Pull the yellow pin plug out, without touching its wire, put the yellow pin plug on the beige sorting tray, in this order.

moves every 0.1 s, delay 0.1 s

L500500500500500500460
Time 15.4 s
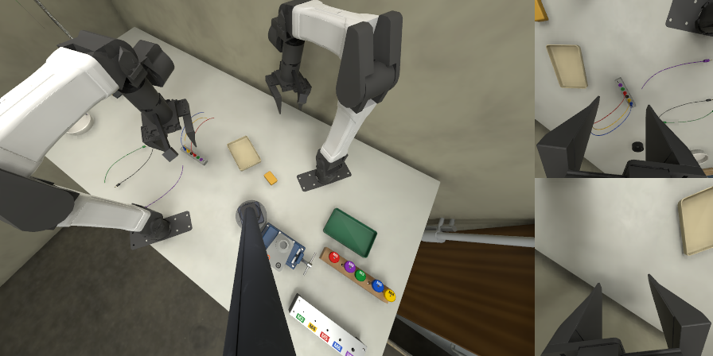C569 R525630364500600498406499467075 L440617317501600499405500469075

L498500501501495498460
L496501502501486494460
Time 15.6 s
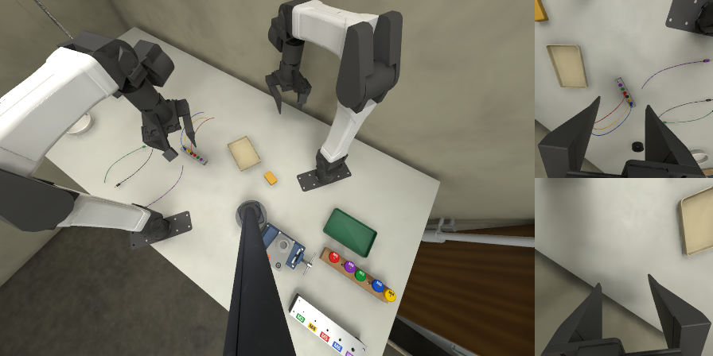C569 R525630364500600498406499467075 L440617317501600499405500469062

L491503504501475490463
L487505507500463486500
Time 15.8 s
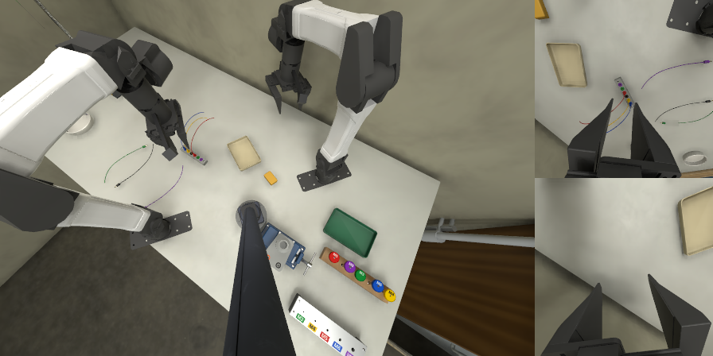C569 R525630364500600498406499467075 L440618317502600499407502465023

L484507509499456483500
L484509511498452481500
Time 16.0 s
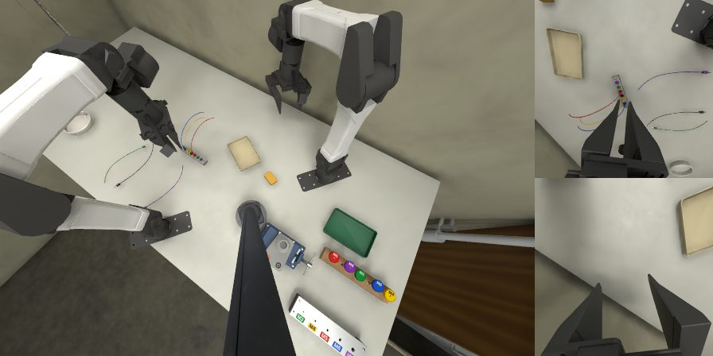C569 R525630364500600498406499467075 L436619317507600499414506449014

L484512512498450480500
L484513513498450479500
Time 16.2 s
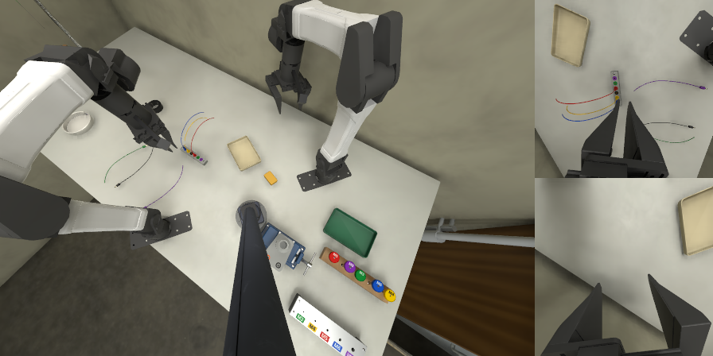C569 R525630364500600498406499467075 L433621319515599500429510430014

L484513514499450478500
L483513515499450478500
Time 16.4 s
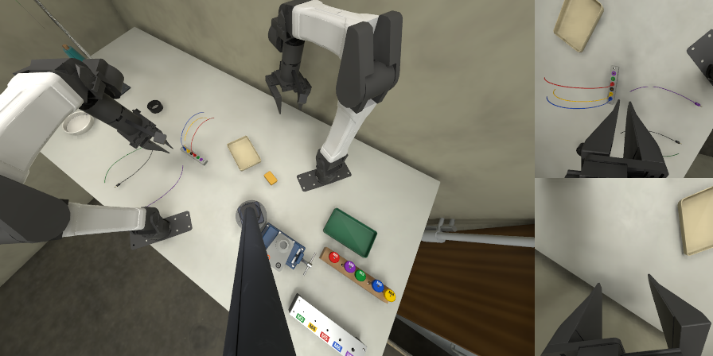C569 R525630364500600498406499467075 L429623319523597502449513415014

L483514516499450477500
L484515517499451477500
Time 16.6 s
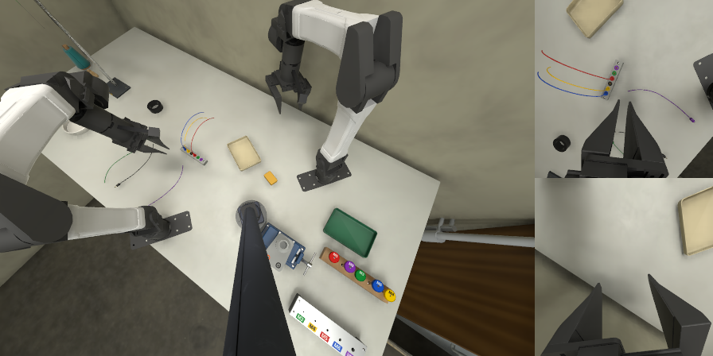C569 R525630364500600498406499467075 L425626320530595506473515405014

L486516519499451476500
L487518520499451476500
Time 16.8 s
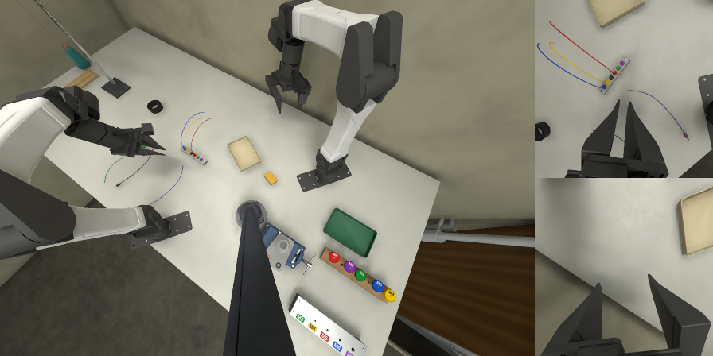C569 R525630364500600498406499467075 L422630321537592512497514401014

L489517521500453476500
L492516522500458478500
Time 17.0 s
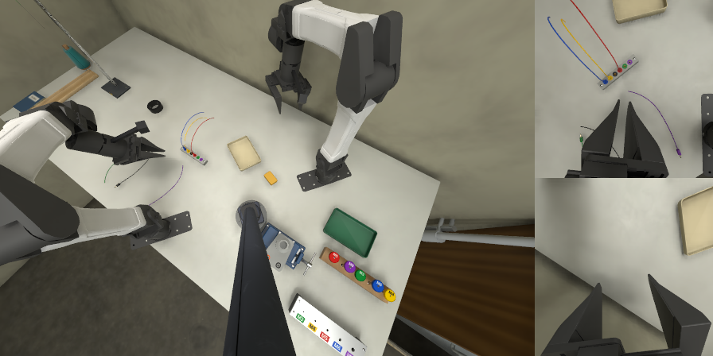C569 R525630364500600498406499467075 L420633322543588519521511403014

L498512522502465481500
L503509522502473485500
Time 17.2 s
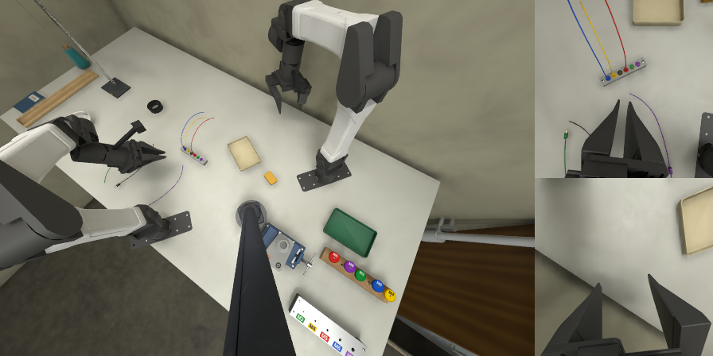C569 R525630364500600498406499467075 L419637324547584526540505409014

L506509520502480488500
L506511516499487491500
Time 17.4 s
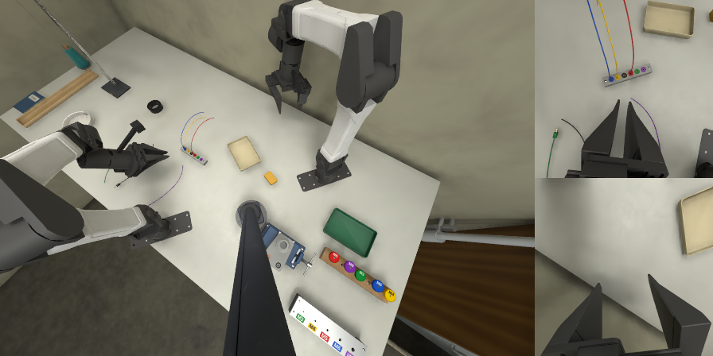C569 R525630364500600498406499467075 L420639325549581531551502414014

L506511513499492493500
hold
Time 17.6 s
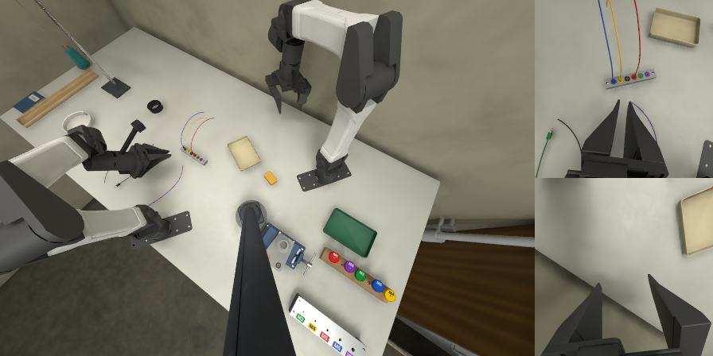C569 R525630364500600498406499467075 L421641327550580534556500417014

hold
hold
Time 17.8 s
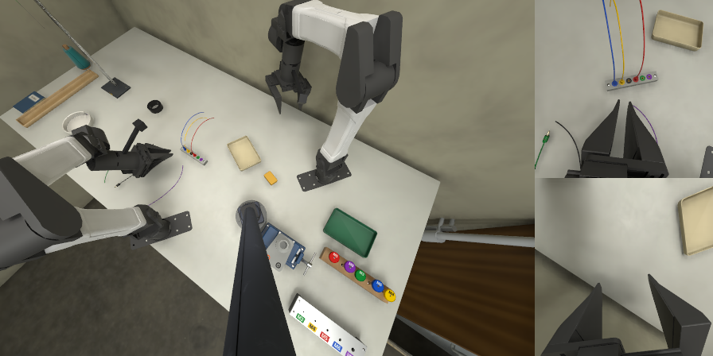C569 R525630364500600498406499467075 L421642328551579534558498418014

L503502503
L507508503498499497500
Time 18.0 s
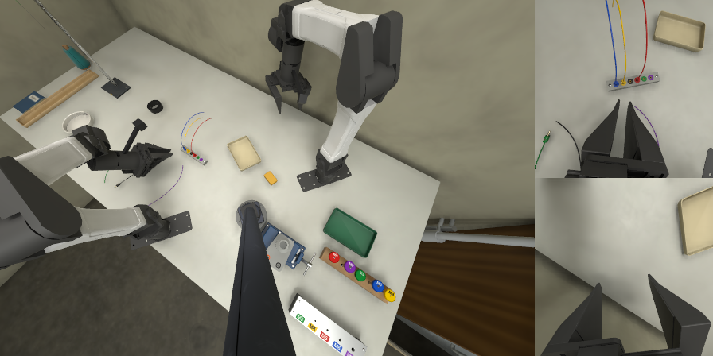C569 R525630364500600498406499467075 L421642329550579534558498419014

L512516504497500496500
L516523507495500495500
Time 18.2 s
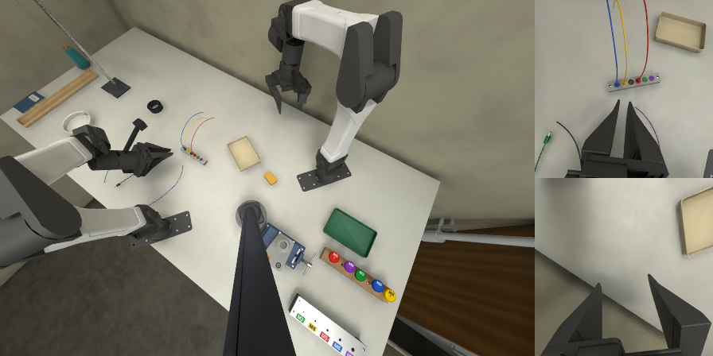C569 R525630364500600498406499467075 L421643330550579535558498419014

L517526510
L514522513497499496500
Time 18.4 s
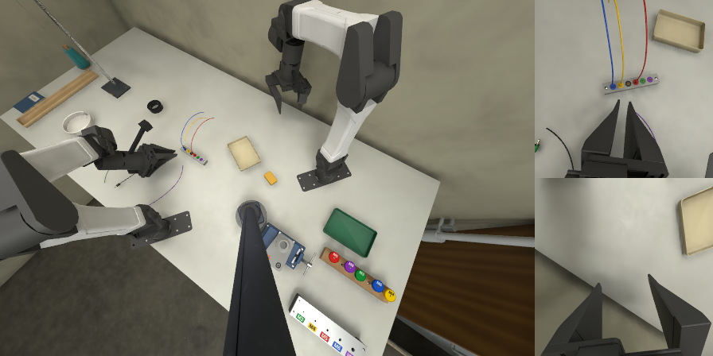C569 R525630364500600498406499467075 L424646330553579531557494418014

L510517514499498497500
L506512513
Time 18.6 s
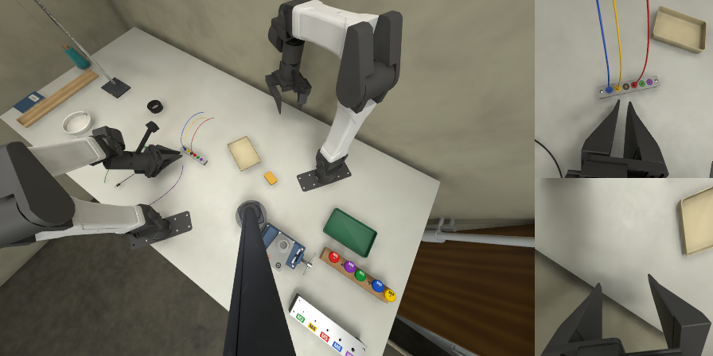C569 R525630364500600498406499467075 L426650331554579529556492418014

L505509510
L504506507500498498500
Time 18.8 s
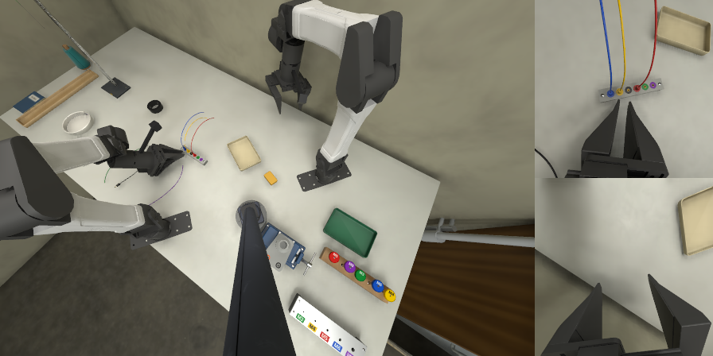C569 R525630364500600498406499467075 L427651333554579529557492418014

hold
L503503502
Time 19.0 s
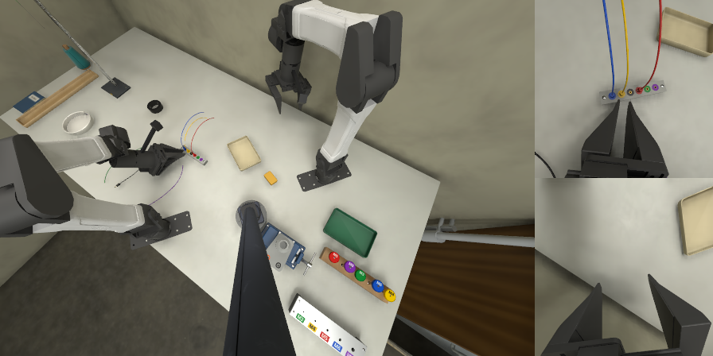C569 R525630364500600498406499467075 L427652334554579530557492418014

hold
hold
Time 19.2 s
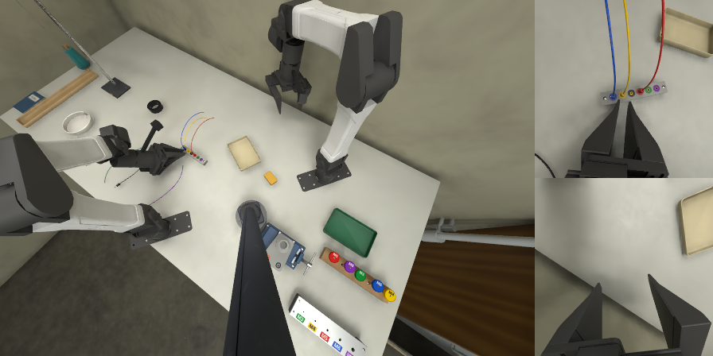C569 R525630364500600498406499467075 L427652334554579530558492419014

L503505500498499499500
L503507501498499500500
L505508503498499501500
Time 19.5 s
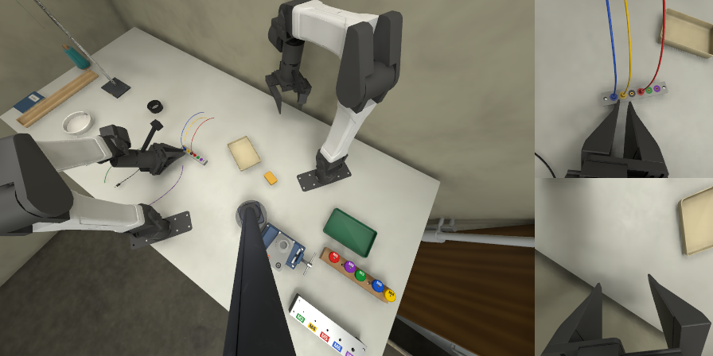C569 R525630364500600498406499467075 L427652334554579531558492419014

L506508504
L506508506
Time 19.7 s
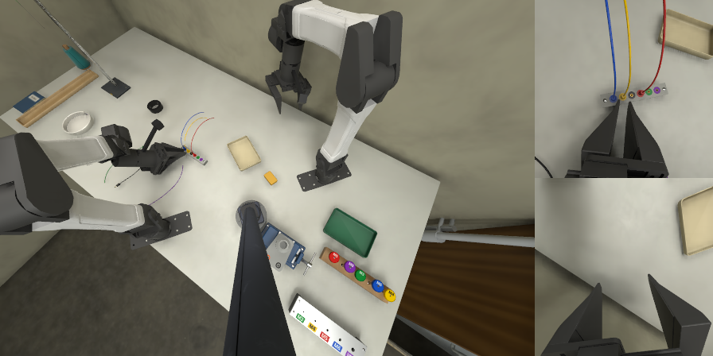C569 R525630364500600498406499467075 L427652335554579530558492419014

L506508506
L505508505
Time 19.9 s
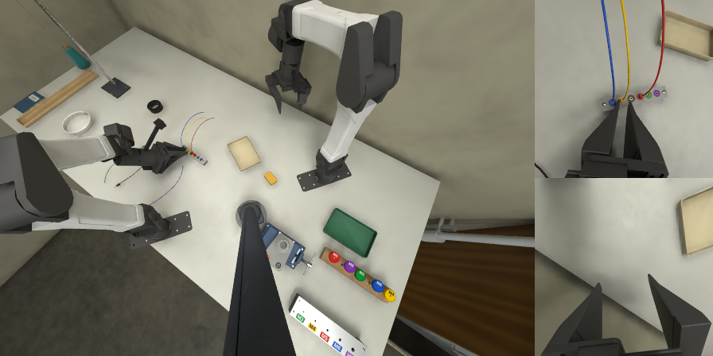C569 R525630364500600498406499467075 L429652336554579530557492418014

L504507505499498501500
hold
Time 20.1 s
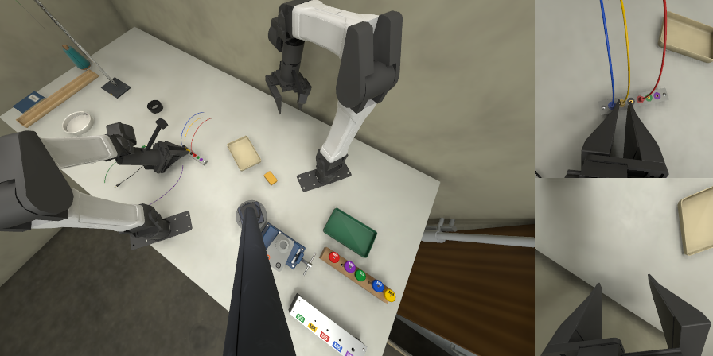C569 R525630364500600498406499467075 L430653336554579530557492419014

hold
hold
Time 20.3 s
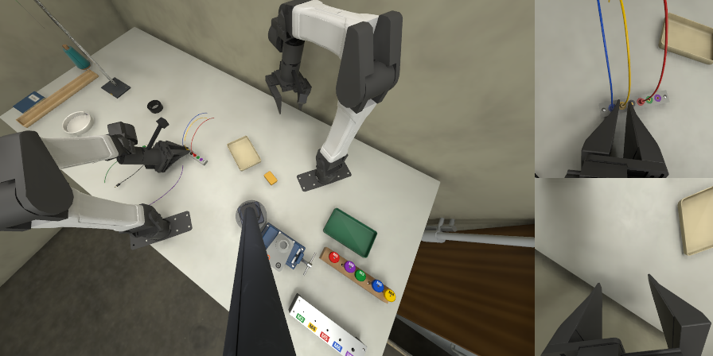C569 R525630364500600498406499467075 L430653337553579531558492419014

hold
hold
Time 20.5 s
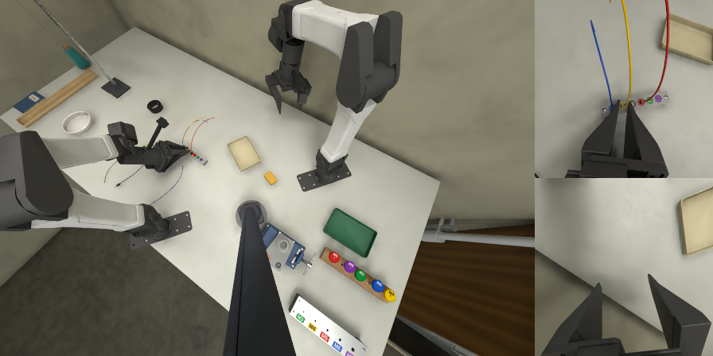C569 R525630364500600498406499467075 L430653337553579531558492419014

hold
hold
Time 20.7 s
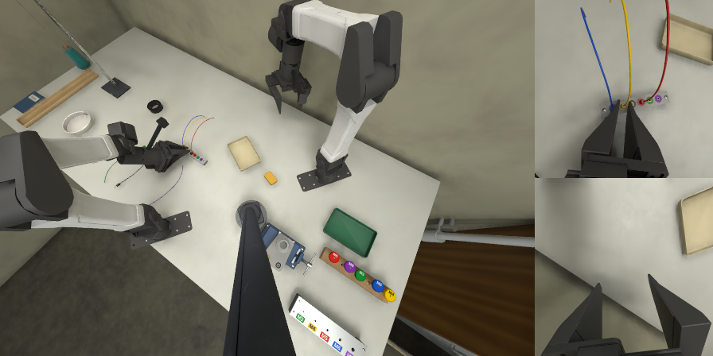C569 R525630364500600498406499467075 L430653337553579531558492419014

hold
L500505499499500501493
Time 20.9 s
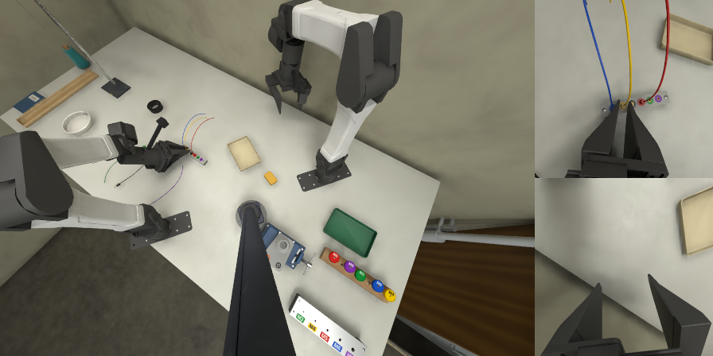C569 R525630364500600498406499467075 L430653337553579531558492419014

hold
hold
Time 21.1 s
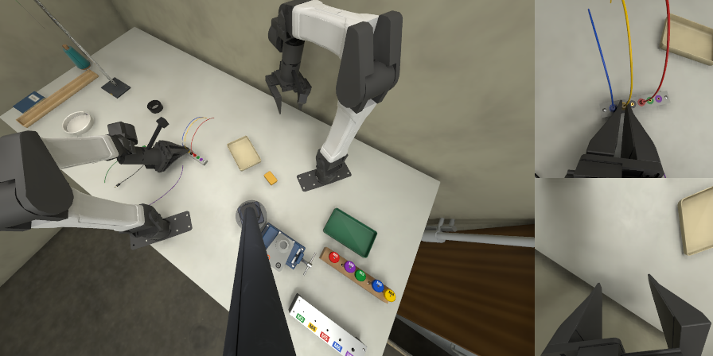C569 R525630364500600498406499467075 L430653337553579531558492419007

L500505499499500501497
L500500500500500501500
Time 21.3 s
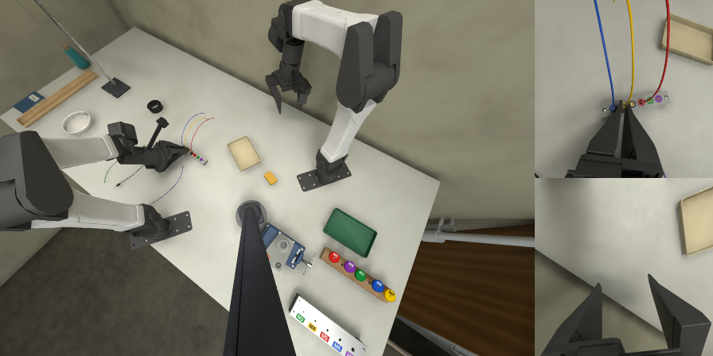C569 R525630364500600498406499467075 L430653337553579531558492419006

L498490503502500502500
L498481505504500502500
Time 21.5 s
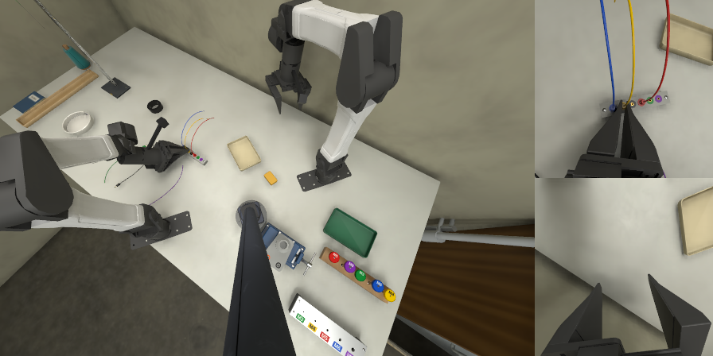C569 R525630364500600498406499467075 L430653337553579531558492419006

L498473504
L498464504504500501500
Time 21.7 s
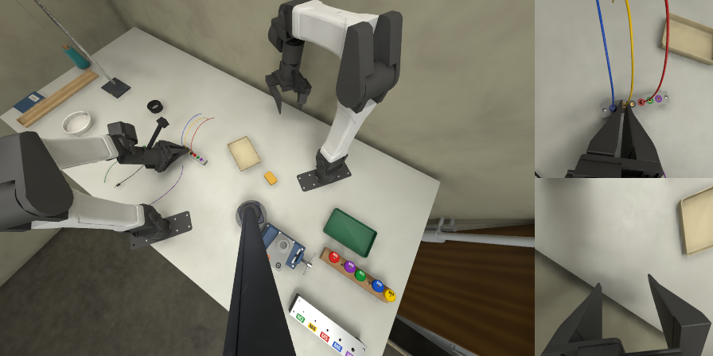C569 R525630364500600498406499467075 L430653337552579531558493419006

L498457502504500499500
L497461500503500498500
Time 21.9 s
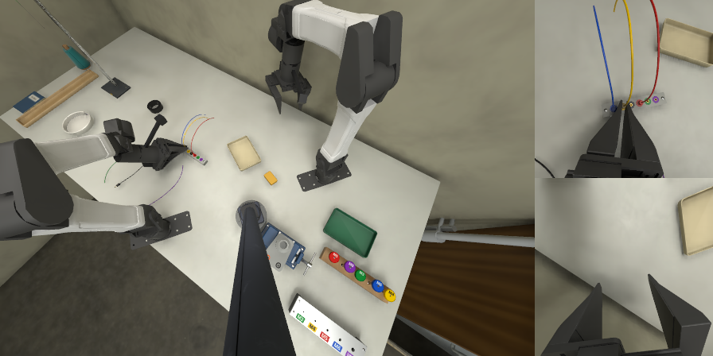C569 R525630364500600498406499467075 L429648338551579533558496419006

L499473496
L501485493499501497500
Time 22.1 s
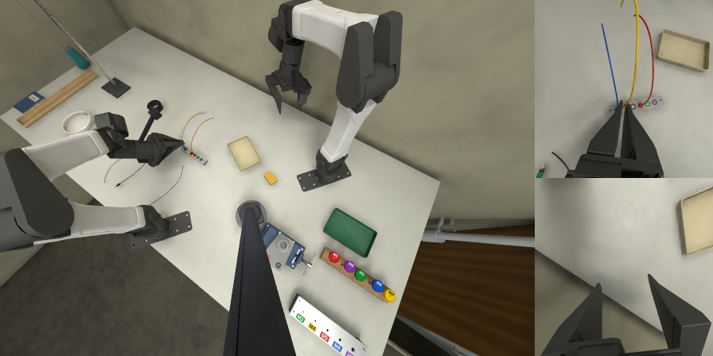C569 R525630364500600498406499467075 L428642339551578536559499419006

hold
hold
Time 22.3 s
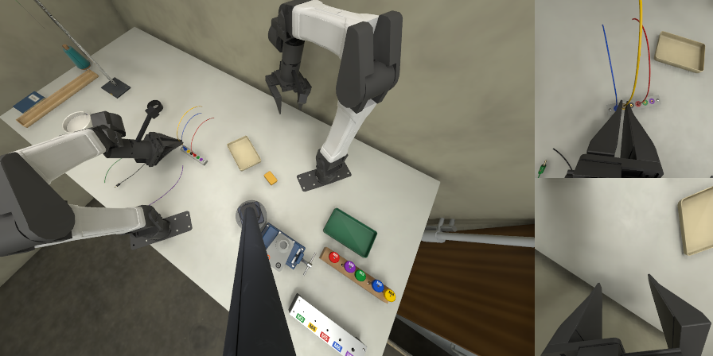C569 R525630364500600498406499467075 L429641338552578534559497419006

hold
hold
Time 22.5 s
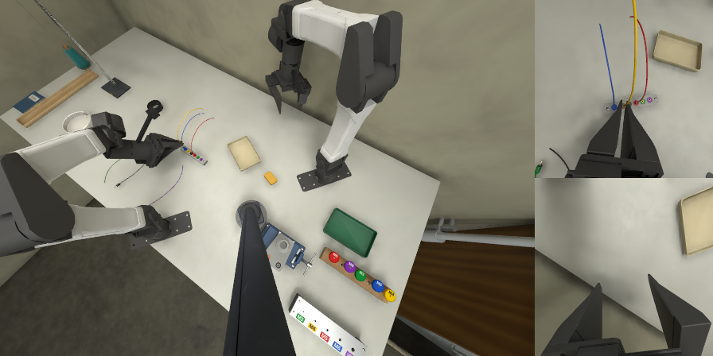C569 R525630364500600498406499467075 L429641337552579533559495419006

hold
L500492502
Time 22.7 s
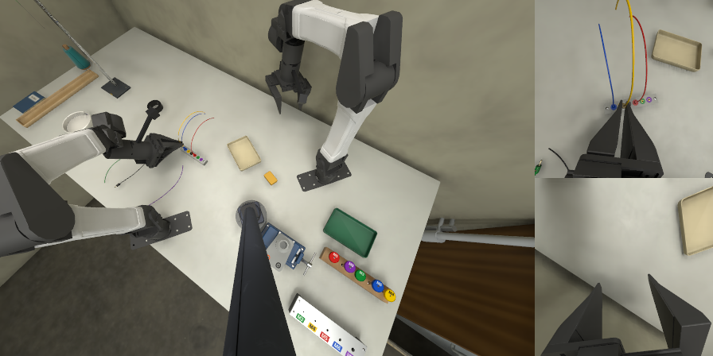C569 R525630364500600498406499467075 L429642337552579533559495419006

hold
hold
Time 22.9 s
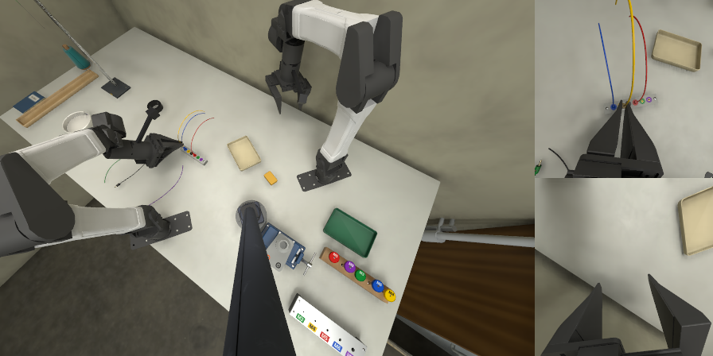C569 R525630364500600498406499467075 L429642337552579533559495419006

hold
hold
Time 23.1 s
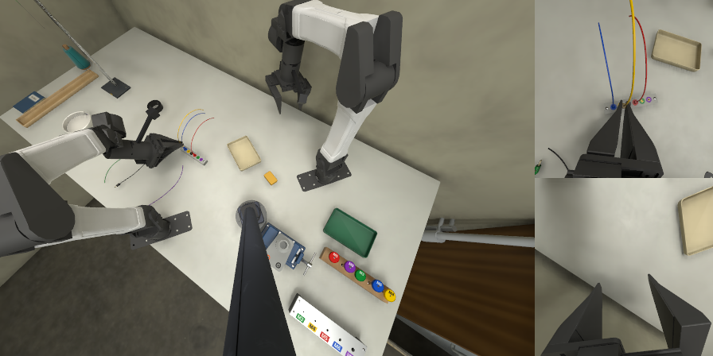C569 R525630364500600498406499467075 L429642337552579533559495419006

hold
hold
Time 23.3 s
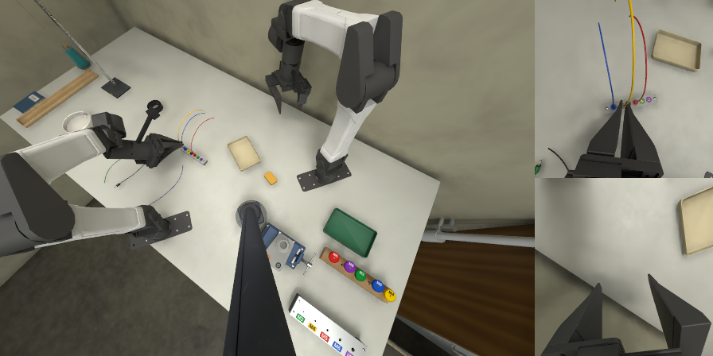C569 R525630364500600498406499467075 L429642337552579533559495419006

hold
L502478502503504502500
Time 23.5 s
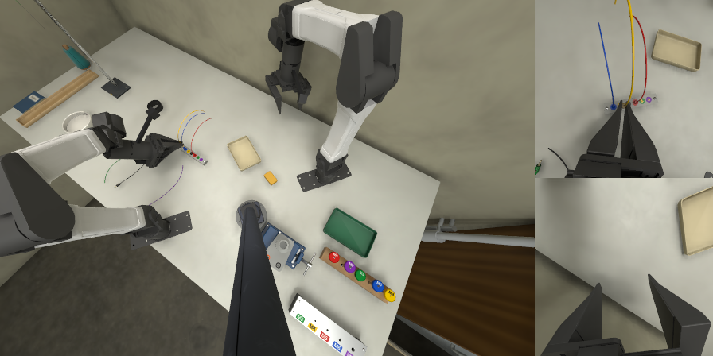C569 R525630364500600498406499467075 L429642337552579533559495419006

L506464501502508506500
L517456501498516510500
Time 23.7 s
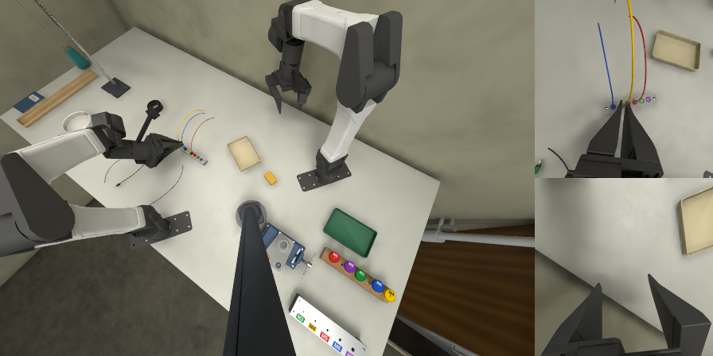C569 R525630364500600498406499467075 L429641337553579532558494419006

L529457500494525515500
L543469495490531518500
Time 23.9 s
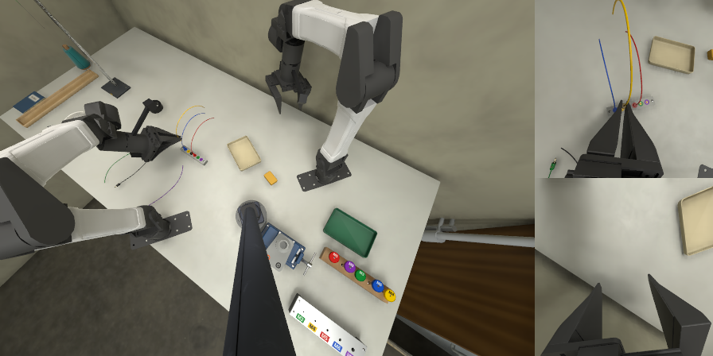C569 R525630364500600498406499467075 L431633339551580531553499415006

L550484489486534521500
L554500486486534524500
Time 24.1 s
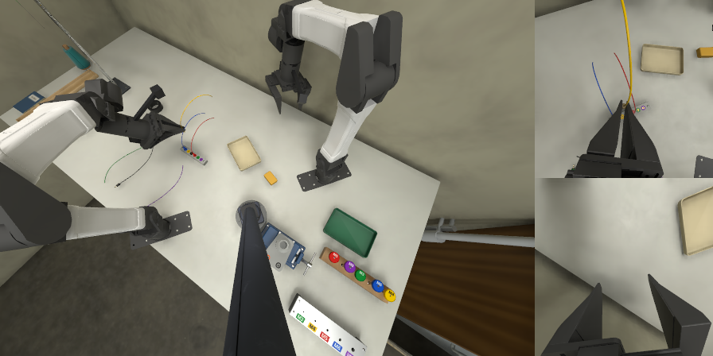C569 R525630364500600498406499467075 L438625341549584523538503408006

L554508485488534525500
L553514488492534526500
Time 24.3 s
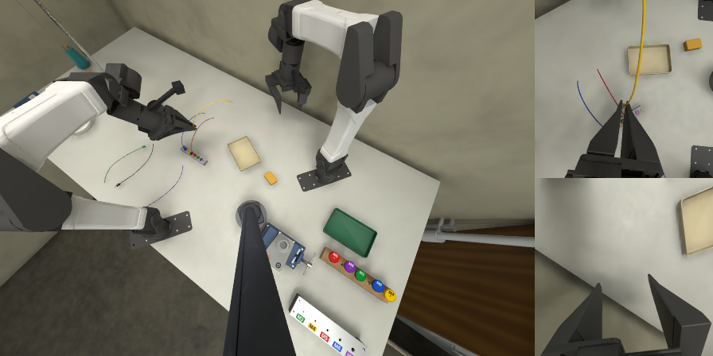C569 R525630364500600498406499467075 L448624340544589511522501402006

L550520491496534527500
L547527495500534527500
